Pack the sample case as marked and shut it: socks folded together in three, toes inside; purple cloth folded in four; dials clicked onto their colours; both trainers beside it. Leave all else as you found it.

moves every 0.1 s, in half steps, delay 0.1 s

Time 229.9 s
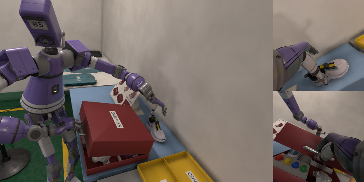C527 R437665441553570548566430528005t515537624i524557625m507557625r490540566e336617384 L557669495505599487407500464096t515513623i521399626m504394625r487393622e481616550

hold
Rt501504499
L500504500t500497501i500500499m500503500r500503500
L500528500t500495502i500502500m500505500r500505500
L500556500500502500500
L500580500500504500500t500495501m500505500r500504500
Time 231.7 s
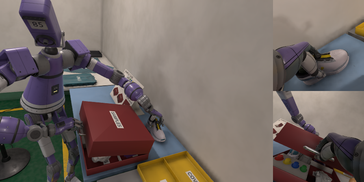C527 R437665441553570548566430528005t515537624i524557625m507557625r490540566e336617384 L557691495505599487406500466071t515493625i521398625m504416625r488416622e478625544

Lt500497500m500505500r500505500
Lt500501500m500505500r500505500
Lm500505500r500505500
Lm500502500r500505500
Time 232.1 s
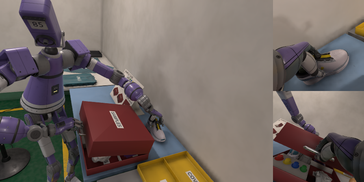C527 R437665441553570548566430528005t515537624i524557625m507557625r490540566e336617384 L557691495505599487406500466067t515492625i521398625m504422626r488422622e478625544

Rt500505499 Lt501485499i500507502m500504499r500492500
Lt502468494i500517503m500508497
Lt503457489i500523503m500512496
Lt503462490i500518502m500515496
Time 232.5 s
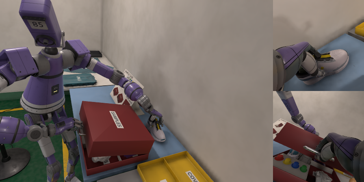C527 R437665441553570548566430528005t515537624i524557625m507557625r490540566e336617384 L557691495505599487406500466054t515485624i521411628m504421625r488415622e478625544

Rt501504499 Lt503464489i500515498m501525493r500506499
L503496503t502466489m501526493
L501474502t502465488i500514497m501526493r500506500
L499444503500502500500t502464487i500513497m501525493r500506500e510472524
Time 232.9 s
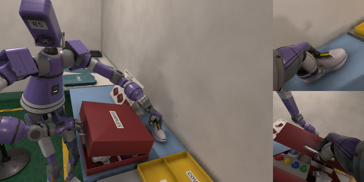C527 R437665441553570548566430528005t515537624i524557625m507557625r490540566e336617384 L557691495505599488406500466044t516479624i521419628m504423625r488420621e479625545

L492416506497510499500t502463486i500514497m501525492r500506500
L480402515498522501500t501459484i500519495m501531490r500506499
L467396525498538501500r500506499
L455398532499552498500
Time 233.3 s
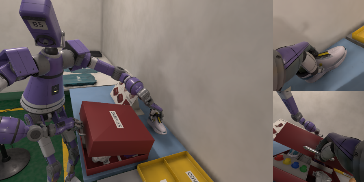C527 R437665441553570548566430528005t515537624i524557625m507557625r490540566e336617384 L554674497503599486403500476037t517477624i520423626m502428626r488427621e479617558

L448398537499560498500t501459484i500514497m503527490r500504500
Rt501503499 L446400536497562499500
L447398535497562499500
L447400535497562499500t499460483r500505499
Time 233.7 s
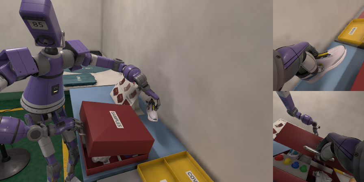C527 R437665441553570548566430528005t515537624i524557625m507557625r490540566e336617384 L543655504499599485402502518035t518476624i521424625m505428627r487429621e473606578

L446400536498562501500
L442400537498562501500
L436408538497564499500
R500496500 L429420538496566500500t498460483i500513498m500528488
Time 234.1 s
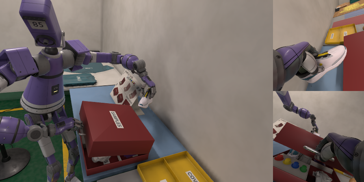C527 R437665441553570548566430528005t515537624i524557625m507557625r490540566e336617384 L533638510494599486415502553035t518476624i521424625m505429627r487429621e468599587

R508476503497502499500 L423432539496566502500
R518450508 L418446538499564503500
R530428514497502497500t500505499 L413456541499566503500
R537416517497504497500 L408466540497566503500
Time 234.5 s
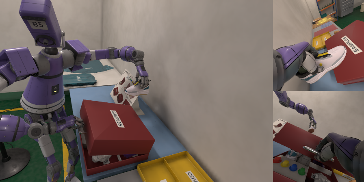C527 R440659442554570547566430528006t516536624i524557625m507557625r490540566e336615383 L515623519487599490453503588035t517476624i520424626m503429627r487430621e458592597

R543412519497504497500 L407472541497564503500
R547414519497504497500 L402476541499564503500
R550418520498504496500 L402476541499566503500t497460483r501505499
R556418524498504496500 L400476542499568503500
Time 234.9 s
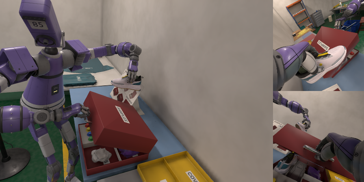C527 R449641446557570544565430528004t515537624i524557625m507557625r490540566e344615381 L495619528483599496498503600035t517476624i520424626m503429627r487430621e451587602

R558422526497504497500e572500490 L402474541499566503500e476492514
R563424526497504497500 L404476540499564503500
R565432527497504497500 L417478535500554504500
R568436528498504496500 L435484527500542504500t497460483i500512498m502528487
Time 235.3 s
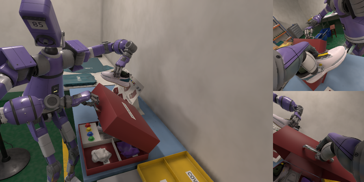C527 R461625451559570541565429527004t515538624i524557625m507557625r490540566e360615380 L475615537483598504542504590035t516477624i520424626m503429627r488429621e446585605

R571438529498504496500t500502500 L463488515499526503500
R573442530497504497500 L487494505
R578446532496504495500t500501500
R581450533496506495500
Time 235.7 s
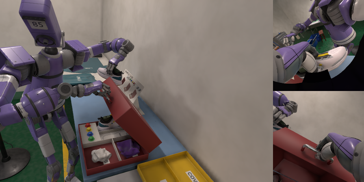C527 R476612458561569538564428527003t515538624i524557625m507557625r490540566e381613383 L468613539483598506556505583035t515477624i521425626m505429627r488429621e444584606

R582456535
R582460535498504496500t500500499e589480537
R584466536498504496500
R586470535496506495500 Li500510498m500529486
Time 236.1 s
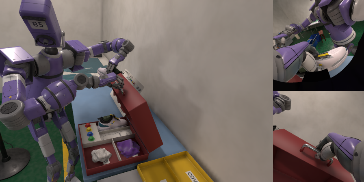C527 R494603465564568535563427527003t515538624i524557625m507557626r490540566e400610391 L468613539482598506556505583035t515477624i521425626m505429627r488429621e445584606

R586476535t500499500
R587480537497504497500
R587486537498506496500t500499501
R592490538498506494500
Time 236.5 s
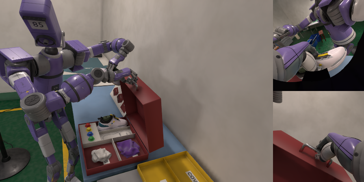C527 R512598473566568532563427527004t515538624i524557626m507557626r490540566e415606403 L468613539482598506556505583035t515477624i520424626m501429627r487429621e445584606

R588498535496504495500 L500496500
R580500531496504495500e548478564
R568504528498504496500i499499500 Lm504529485r501506498
R555504523498504496500
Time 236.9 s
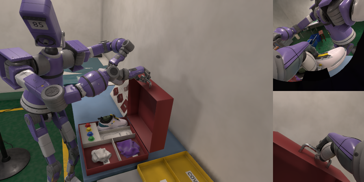C527 R530598480568567528562426526005t515537625i524557626m507557626r490540566e426601417 L468613540482598506556505583035t515477624i520424626m501429627r487429621e445584606

R546508518e526484546
R541506515e521476539 Lt499457482i499506499m496528487r500506499
R525504507499502498500i500498499e512484523
Lt502457482m499528486
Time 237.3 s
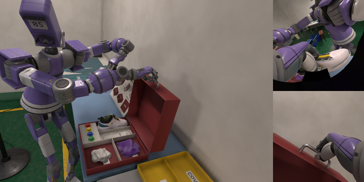C527 R540599485569567527561426526005t515537625i523557626m507557626r490540566e430597425 L468613540482598506556505583036t512478624i521426625m503429627r488428621e445584606

Rm499499499 Li501508499m505529486
hold
hold
hold
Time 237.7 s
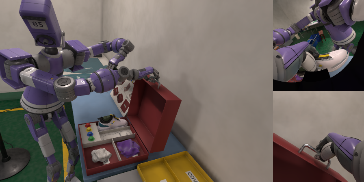C527 R540599485570566526561425526005t515537625i524557625m506557625r490540566e430597425 L468613540482598506556505583036t512478624i521426626m501430627r488429621e445584606

Rt500498500i500501499m500501499 Lt503457483i500508499r500506498
Rt500492500i500508499m500508499
R499498498t500488500i500514499m500514499
Ri500514499m500514499e498492496
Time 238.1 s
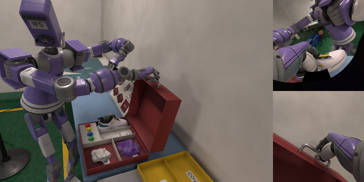C527 R540599484570567526561425526016t515532625i524562625m506563625r490540566e430597425 L468613539482598506556505583036t514478624i520425626m500430627r487430620e445584606

Ri499508500m500508500 Lt502458482i500510498
Ri500501501m500500501
Ri500497501m500497501
R497498499
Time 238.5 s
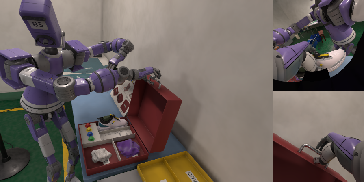C527 R540599484570566526561425526032t515525625i524572625m506572625r490540566e430596424 L468613539482598506556505583035t515478624i520425626m500430627r487430620e445584606

hold
R497498499
R497496499
R487484495 Lt500458482
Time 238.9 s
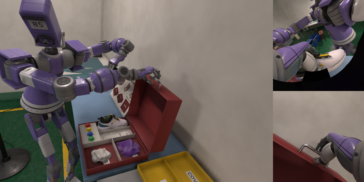C527 R540599484570566526561425526030t515524625i524570625m506570625r490540566e430596424 L468613539482598506556505583035t515478624i520425626m500430627r487430620e445584606

R474468489
R461454479
R459444469 L498498494500502500500
R475448445 L492506475502516499500
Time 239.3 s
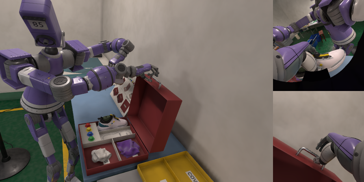C527 R534592481570566526561425526030t515524625i524570625m506570625r490540566e427593417 L468613539482598506556505583035t514478624i520425626m500430627r487430620e445584606

R496460424 L487516449502532499500
R515474407e473434466 L482526421503546501500
R523478404 L476532406503554501500
R519484425 L479524424502544499500
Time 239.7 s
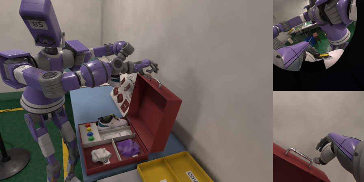C527 R534584465570566526561425526030t515524625i524570625m506570625r490540566e421580409 L465618528484598512575504566035t514478624i520425626m500430627r487430620e462593594

R512490452e488438503 L485516448500532500500
R508490466e492454508 L491510467500522500500e534516456
R508490468e500498500 L491512469500522500500e532514456
R510490466 L494510466500520500500t499458482r500504499e529514455
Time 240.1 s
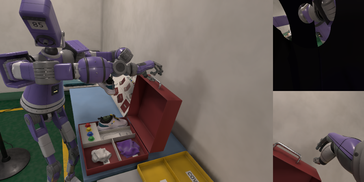C527 R537581455570566526561425526030t515524625i524570625m506570625r490540566e419572410 L462622517487598516588503547035t514478624i520425626m500430627r487430620e472598582

R511498463 L493516457501524502500e533520445
R512490456 L497528441500540500500
R511492454 L500542426502556499500
R507494469 L508546425502560499500e541516381
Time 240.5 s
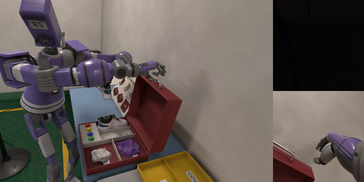C527 R539580447570567527561425526030t515524625i524570625m506570625r490540566e421582409 L462628507491598519597504524035t514478624i520425626m500430627r486430620e480604564

L515550433501562497500e531488394
L523552447500562496500e523474406
L530556453500564496500e516472409
L537556454498564496500e509470414
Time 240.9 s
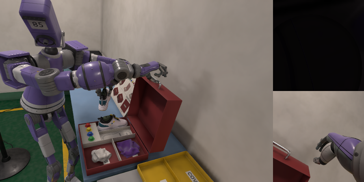C527 R540579444570567526561425526030t515524625i524570625m506570625r490540566e422582409 L466639494502597523598503480035t513478624i520425626m500430627r486430620e486601543

L544560454498564496500e505466413
L545562457500564496500e499466416
L544558460500562496500e494466418
L545560457498564496500e487466417
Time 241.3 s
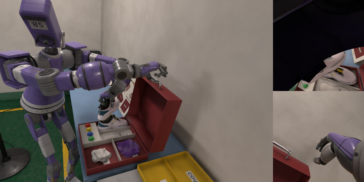C527 R540579444570566526561425526030t515524625i524570625m506570625r490540566e422582409 L475653484514597520578501438035t513478624i520425626m500430627r486430620e486595525

R500500500 L543558458498562496500e483470423
L539552464498558496500e481474430
L530540472499546498500e486488450
L517520484499526498500e492496475
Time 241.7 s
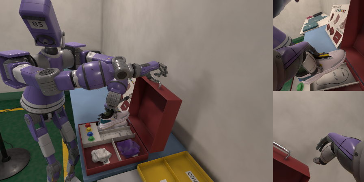C527 R540579444570566526561425526030t515524625i524570625m506570625r490540566e422582410 L485665476522597512546501411035t513478624i520425626m500430627r486430620e482590511

hold
hold
hold
hold
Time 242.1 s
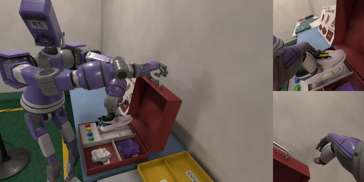C527 R540579444570566526561425526030t515524625i524570625m506570625r490540566e422582410 L486667475524597510539500408035t513478624i520425626m500430627r486430620e482591510

L500522500
L501546502501500497500
L499558503
L501550502
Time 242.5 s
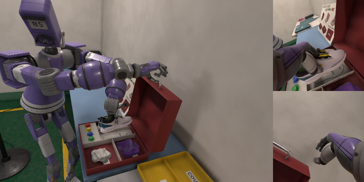C527 R540579444570566526561425526030t515524625i524570625m506570625r490540566e422582410 L486674475525596511539500408035t513478624i520425626m500430627r486430620e481596509

L500544500
L498538501e494520490
L497528499499500503500e494514492
L495522498496500506500e498514496
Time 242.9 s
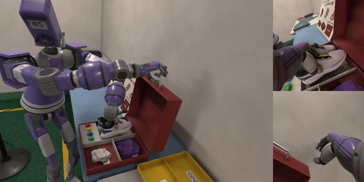C527 R540579444570566526561425526030t515524625i524570625m506570625r490540566e422582410 L486684475525596511539500408035t513478624i520425626m500430627r486430620e480601507

L497518499495500509500e502512504
L503518503494500511500
L508516503493500514500
L508514503493500514500
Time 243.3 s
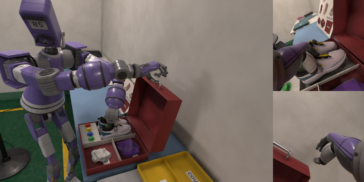C527 R540579444570566526561425526030t515524625i524570625m506570625r490540566e422582410 L486688475518598507539500408035t513478624i520425626m500430627r486430620e480604508

L503508503
L501504502499500503500
hold
hold
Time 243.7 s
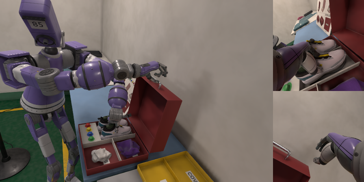C527 R540579444570566526561425526030t515524625i524570625m506570625r490540566e422582410 L487689475513599505539500408035t513478624i520425626m500430627r486430620e480605509

Lt499457482i500509499m505528487
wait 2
L499506503500500500500t498477494i500504500m502515495r500502500
Lt499500500i500500499m499500500r499500500
L499504503t500501500i500499500m499499500r500499500
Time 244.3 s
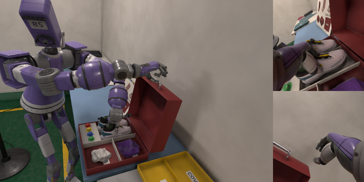C527 R540579444570566526561425526030t515524625i524570625m506570625r490540566e422582410 L487689475512599505539500408037t514479625i519425626m502430627r486430620e480605509

L498502501t500499499i500498500m499498500r500498500
L500500500t500498499i500497500m500498500r500497500
L500498500t499499499i500497500m500497500r500497500
Lt500504499i501492500m501491499r500491501
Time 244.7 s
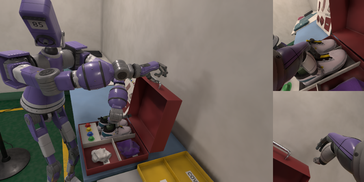C527 R540579444570566526561425526030t515524625i524570625m506570625r490540566e422582410 L487690475512599505539500408045t514484625i519423625m501427627r486427620e480605509

L499496503t501508499i501488500m502486498r501486501
L500496500t501512500i501487500m502487499r501485501
L500496500t501508500i501493499m502493499r501491500
L499496498t500502500i501499500m501498500r501498500
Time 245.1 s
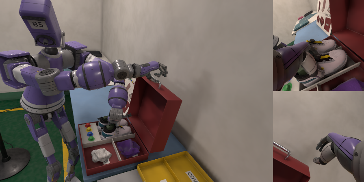C527 R540579444570566526561425526030t515524625i524570625m506570625r490540566e422582410 L487689475513599505539500408069t515495624i520409626m503413625r487412622e480605509

L500490500t500498500i500503500
L500468500i500504500m501501500r500502500
L500442500r500501500
L502420499e512448514
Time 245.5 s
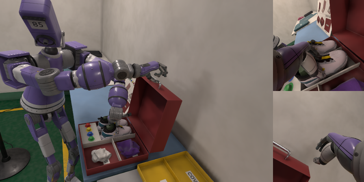C527 R540579444570566526561425526030t515524625i524570625m506570625r490540566e422582410 L487686475513599505539500408068t515494624i521411625m504412625r488412622e481603510

L500414500e510444513
L500418500e506450515
L500432500e505462511
L501462502e502478506
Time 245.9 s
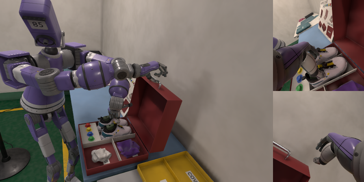C527 R540579444570566526561425526030t515524625i524570625m506570625r490540566e422582410 L487667475513599505539499408067t515494624i521412625m504413625r488412621e483590514

L500488500
hold
hold
hold
